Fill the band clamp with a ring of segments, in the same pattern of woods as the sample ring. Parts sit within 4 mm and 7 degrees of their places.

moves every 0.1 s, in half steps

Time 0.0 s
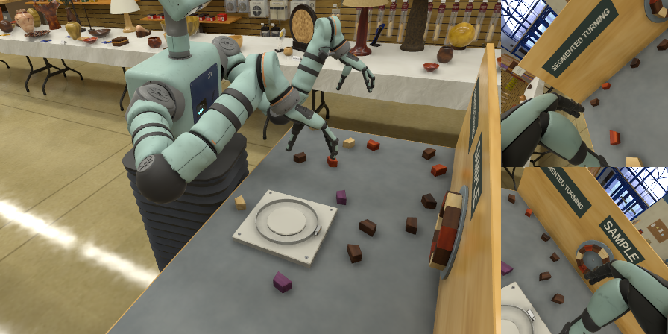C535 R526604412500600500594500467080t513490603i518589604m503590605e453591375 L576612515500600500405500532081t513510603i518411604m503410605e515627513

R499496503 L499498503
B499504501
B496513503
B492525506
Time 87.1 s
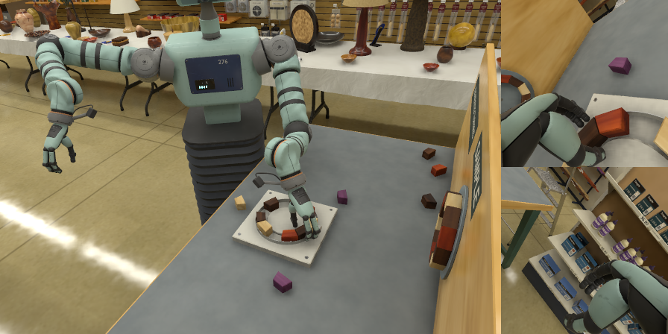C535 R357628452500600500464500407041t512512604i517566605m504567605e330568538 L521661407499600499448500585042t512488604i517434605m503433605e528641496

L506458504500498500500
L528452509500492500500
L553456516500484500500
L583474525500474500500e524502505
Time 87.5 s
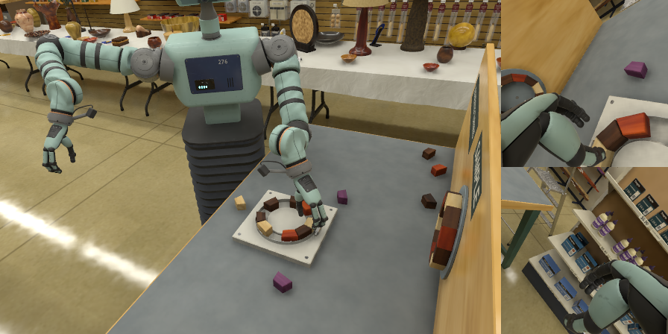C535 R357628452500600500464500407041t512512604i517566605m504567605e330568538 L527652409499600499442500582042t512488604i517434605m503433605e528639495

L603490531500466500500e533506512
L611496534500464500500e534506513
L614498535501464497500
L611498534501464497500
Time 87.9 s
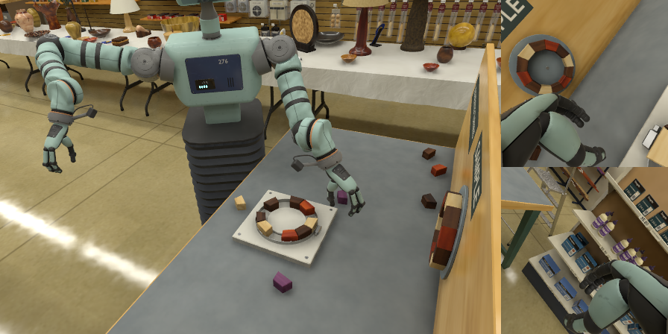C535 R357628452500600500464500407041t512512604i517566605m504567605e330568538 L548651415499600499425500566042t512488604i517434605m503433605e536641498

L609498535502464499500
L611498534502466499500
L611498534500466500500e544490507
L611498534499464498500e548486505
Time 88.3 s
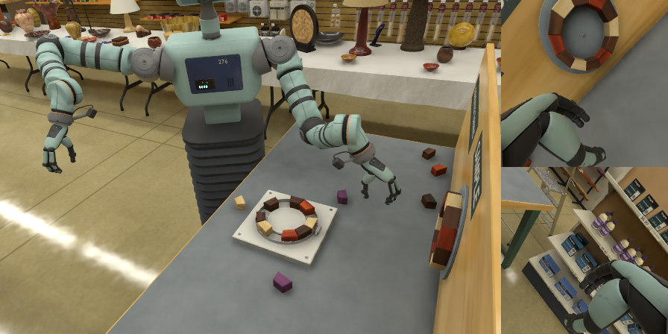C535 R357628452500600500464500407041t512512604i517566605m504567605e330568538 L575651424499600499409499540042t512488604i517434605m503433605e544640500

L611498534501464497500e545480502
L611498534502464499500e544474500
L609500533500466500500e544472500
L596518530499470498500e542476506
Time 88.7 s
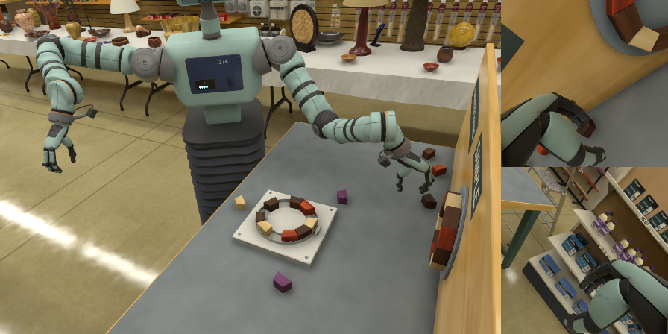C535 R357628452500600500464500407041t512512604i517566605m504567605e330568538 L597651430499600500401499517042t512488604i517434605m503433605e554635500

L578536524499474498500e536482508
L559536520499480498500
L539528514499488498500
L518512507
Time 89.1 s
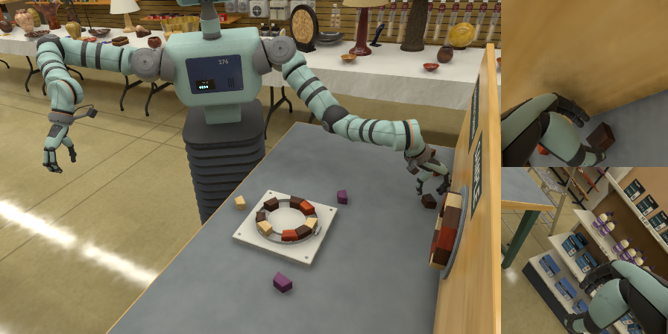C535 R357628452500600500464500407041t512512604i517566605m504567605e330568538 L614659436500600500400500498042t512488604i517434605m503433605e560632502

L503502503500498500500
hold
L499496503
hold
hold
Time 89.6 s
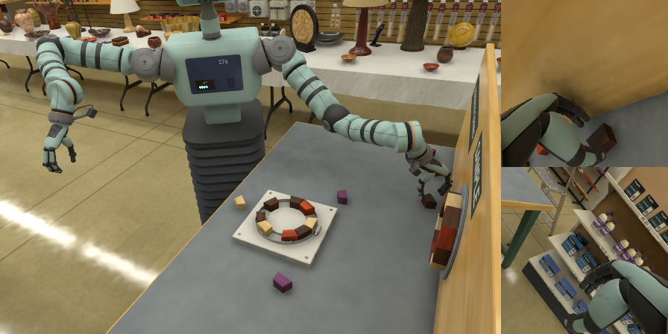C535 R357628452500600500464500407041t512512604i517566605m504567605e330568538 L615659436500600500400500497042t512488604i517434605m503433605e560632502

L498498501
L496498502
L496496502
hold
hold
